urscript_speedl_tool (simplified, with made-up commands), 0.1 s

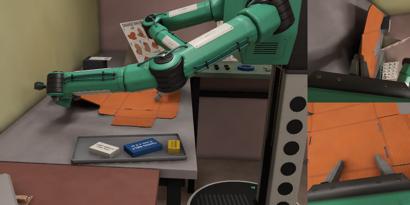R 25 447 1415, -67 74 7, 11 0 99, 80. L -297 409 1263, 5 47 88, 30 -85 43, 2. Base. Camera 465, 0 32 95, 100 -1 0

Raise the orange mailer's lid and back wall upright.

right: speedl(in_tool([0.000, 0.000, 0.000, 0.00, 0.00, 0.00]), a=5)
right: rq_move(70)
left: speedl(in_tool([-0.010, 0.058, -0.031, 0.01, 0.23, 0.37]), a=5)
left: rq_move(255)
set_base([0.000, 0.000, 0.00])
